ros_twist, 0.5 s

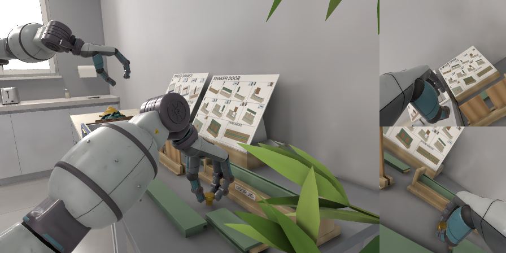R 662 -217 39, 1 0 -100, 100 0 1, 20, tips 21 35 153, 30 76 155, 6 75 154. L 576 298 335, 43 1 -90, -91 0 -43, 40, tips 21 -28 153, 30 -88 155, 6 -88 154. Base. Camera 347 -731 342, 45 87 -21, 88 -47 -4

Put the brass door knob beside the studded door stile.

right_twist: {linear: {x: 0.000, y: -0.001, z: -0.021}, angular: {x: 0.00, y: 0.02, z: 0.00}}
right_gripper: {position: 0.005}
right_thumb: {thumb_x: 0.000, thumb_y: 0.000, thumb_z: 0.000}
right_index: {index_x: 0.000, index_y: 0.000, index_z: 0.000}
right_middle: {middle_x: 0.000, middle_y: 0.000, middle_z: 0.000}
left_twist: {linear: {x: 0.000, y: 0.000, z: 0.000}, angular: {x: 0.00, y: 0.00, z: 0.00}}
left_gripper: {position: 0.040}
left_thumb: {thumb_x: 0.000, thumb_y: 0.000, thumb_z: 0.000}
left_index: {index_x: 0.000, index_y: 0.000, index_z: 0.000}
left_middle: {middle_x: 0.000, middle_y: 0.000, middle_z: 0.000}
cmd_vel: {linear: {x: 0.000, y: 0.000}, angular: {z: 0.000}}
